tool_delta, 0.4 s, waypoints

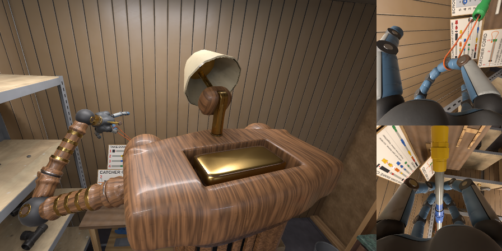R -154 765 1085, -74 67 0, -39 -42 -82, 29, tips 0 -24 178, 25 0 178, 0 25 179, -24 0 178. L -454 464 1043, 9 50 86, 67 61 -42, 0, tips 0 7 163, 115 0 177, 0 -8 163, -119 0 176. Base. Camera 1127, 2 39 92, 100 -5 0

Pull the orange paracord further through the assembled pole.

R498493463493493501485t502507496i489493494m493487493r512507494 L574489483502506513500t500495497i500500500m500507495r503500501 B500500500
